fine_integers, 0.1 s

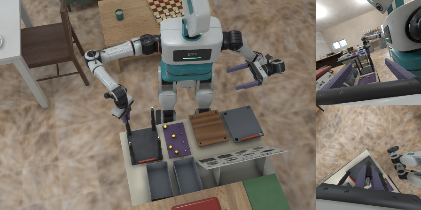R 408 -377 192, 2 3 -100, -82 58 0, 17. L 264 216 334, 20 -98 -7, -96 -18 -19, 128. Base. Camera 1310 -186 1819, -52 -1 -85, 4 100 -3
40814,-37657,19221,-14326,27628,228,1719,26397,21647,33364,13260,-13166,14499,12800,0,0,0

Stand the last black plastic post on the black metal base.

40813,-37655,19021,-14398,27591,229,3219,26413,21618,33362,13281,-13160,14520,12800,1,-3,0
